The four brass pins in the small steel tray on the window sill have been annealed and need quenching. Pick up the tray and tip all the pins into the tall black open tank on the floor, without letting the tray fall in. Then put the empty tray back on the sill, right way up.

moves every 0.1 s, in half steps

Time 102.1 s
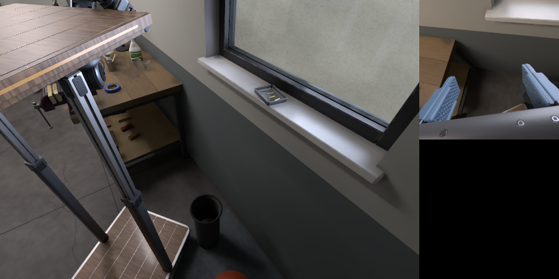C543 R432562482538574555580504440094e367542524

R504502502500500500460
R514504498500500500460e489494495
R530508490499502502460e484476483
R552512482499504502500e497460476
R573516477497506501460e560476497
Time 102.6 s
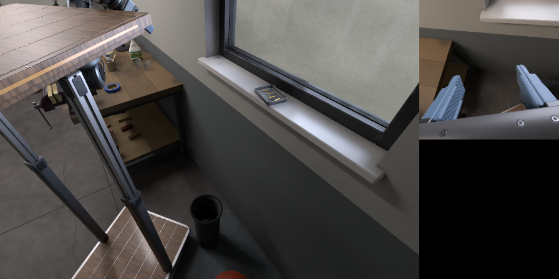C543 R439564480538575554579505438075e367536521

R588518469496508503460e621498517
R597520464496510503460e646512519
R600520463496510503460e632512505
R602522463496512503466e621514497
R601520462495512504500e603510488
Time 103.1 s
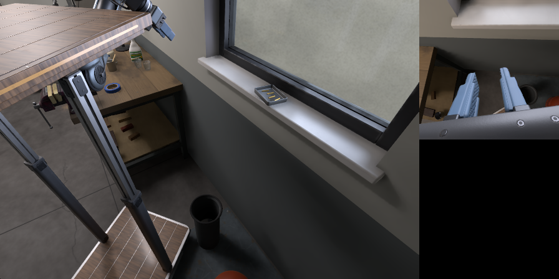C543 R465569469540578548572505431030e403536522

R603520461495514504500
R602520463495514504500
R601520462494514504500
R601522462494516504500
R602522463494516504500
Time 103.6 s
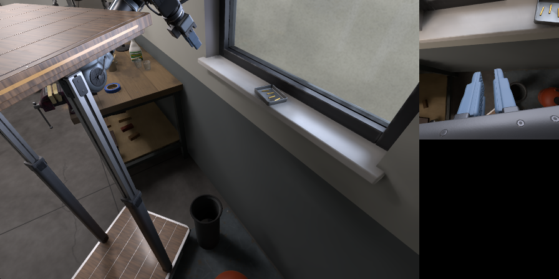C543 R492575458542582539563505422018e427539515

R602522463494516504500e565516475
R601522464495516504500e561516473
R602524463495516504500e562522471
R600526463494516504500e560526470
R601526464494516504500e558528469
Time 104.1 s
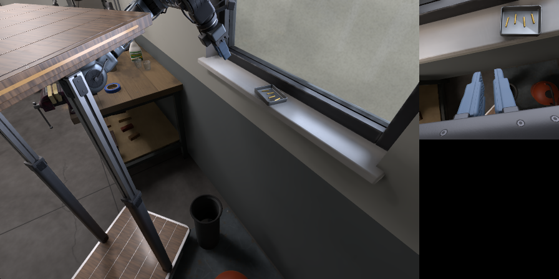C543 R518581448543586529551504414018e446544507

R601528464494514504500e558528467
R599530465495514502500e555530463
R601532466495514502500e554532460
R600532468494512504500e551530458
R598534467494512504500
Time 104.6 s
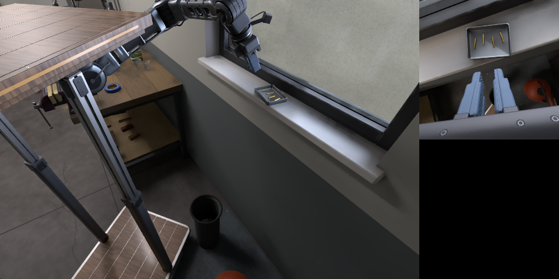C543 R544589438542589520541502409018e462552494

R597540469496512503500
R596546471497510501500
R590548474497508501500
R577550481e534530457
R560544488498502499500e523522469
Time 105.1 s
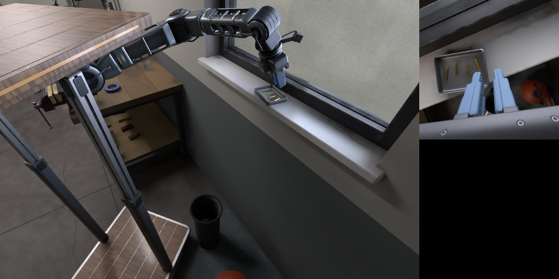C543 R566602430541590516534501406018e475563480

R543536495e514518482
R525524499
hold
R505502503498500499500
hold
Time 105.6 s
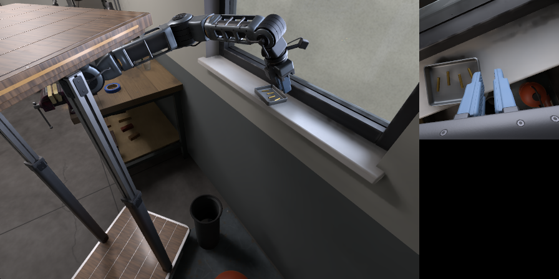C543 R570605429542590515534500406018e478566476

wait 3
R507504504
hold
R505504503
hold
hold
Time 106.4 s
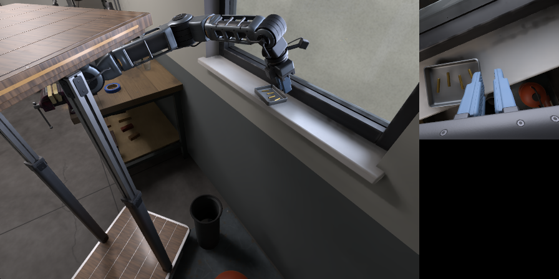C543 R570605430542590515534500406018e478566476

R495512509
R487522516500502500500
R483538520499504502500
R483548520499504502500
R492550516
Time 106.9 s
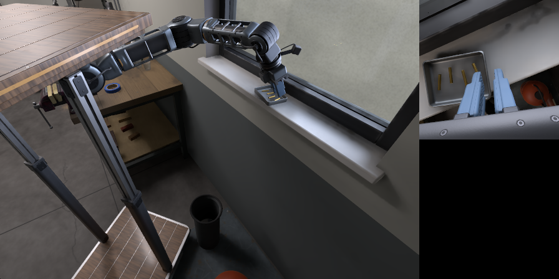C543 R566612433542590514532500405018e476570483

R500544509
R503536504e498510508
R505526503e497502505
R505522503
R505518503
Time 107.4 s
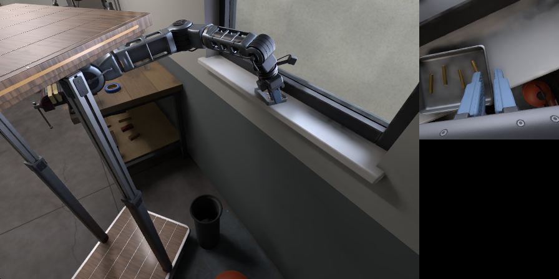C543 R566621434542590514532500405018e475573485

R504512502
hold
hold
R504504502502502501482
hold
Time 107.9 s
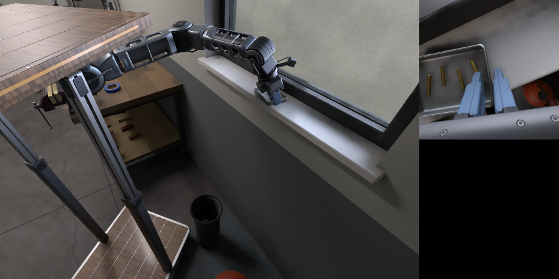C543 R566622434542590514531501405018e475574485

R504502502500500500500
hold
hold
hold
hold
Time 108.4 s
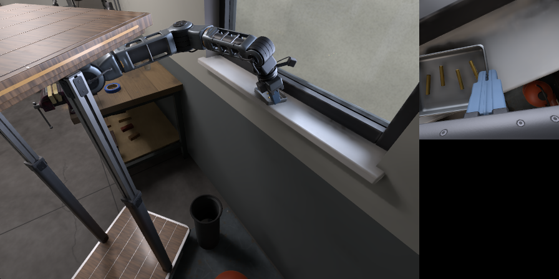C543 R566622434542590514531500405002e475574485

hold
R503490499
R501476498
R491470495
R481470493
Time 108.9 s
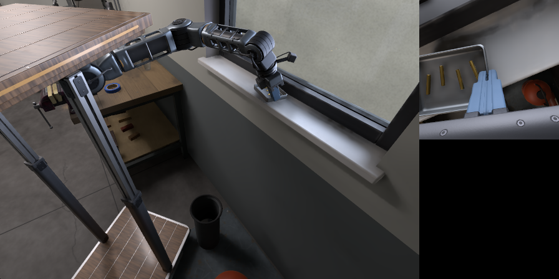C543 R564617433542590514531500405002e475572485

R469476486
R456486480
R440494472e484478519
R428496465499502502500
R418500462501506503500
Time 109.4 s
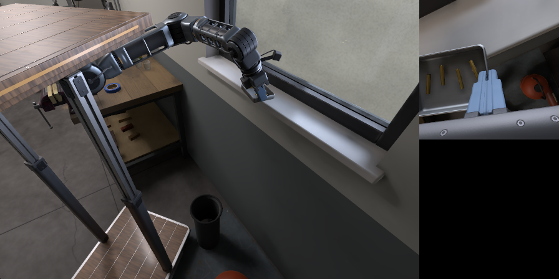C543 R548613426542590513530500405002e472567489

R413506460501508503500
R413520460502510501500
R417534460500512500500e489502517
R423550461499514502500e495510511
R429562463499514502500
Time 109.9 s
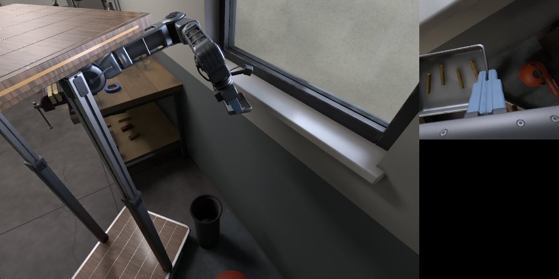C543 R525621415543590509520500402002e469568493

R437570465501512503500
R442572468502510501500
R451570473500506500500
R460562477499504502500
R472546484
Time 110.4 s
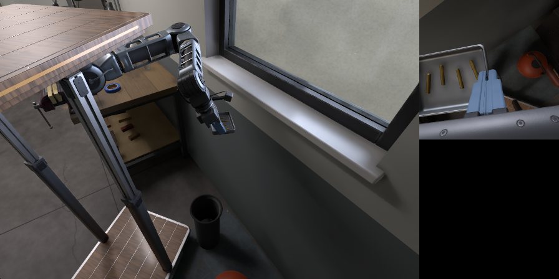C543 R510638407543590506513500401002e472577492

R485530490500502500500
R495516497
R500506500
hold
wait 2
R504502502
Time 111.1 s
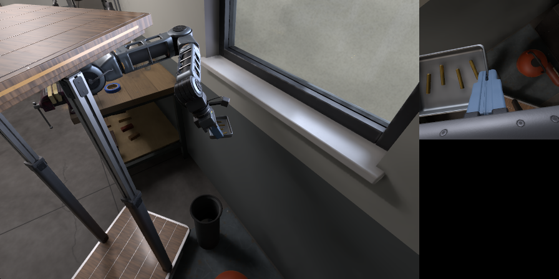C543 R509641406543590505512500401002e473580491

R502508501
R502520501e498508499
R504534502e499522497
R504544502e499540502
R504550502e500546500
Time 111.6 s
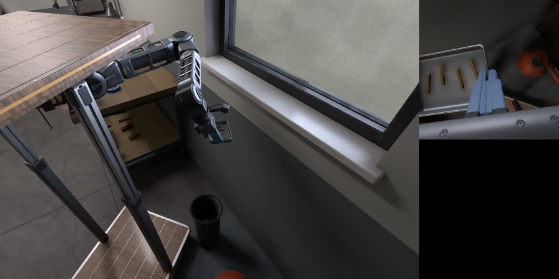C543 R509649406543590505512500401002e473585491

R502552501e500544500
R502548501e498542499
R504544502e498540499
R504546502e498542499
R504546502e498542499
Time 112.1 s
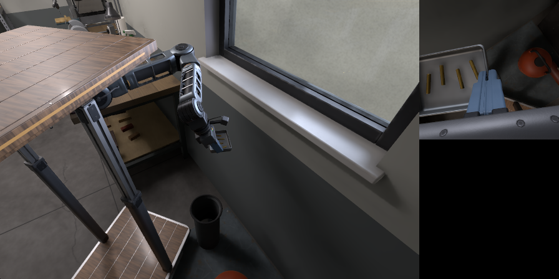C543 R509662406543590505512500401002e473598491

R502546501e500544500
R502542501e500540500
R502536501e498532499
R504540502e498536499
R504546500e500542500
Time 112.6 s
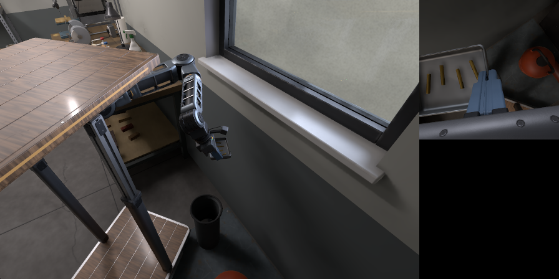C543 R509673406543590505512500401002e473609491

R504544502e500542500
R502536501e500534500
R502522501e498522499
hold
hold
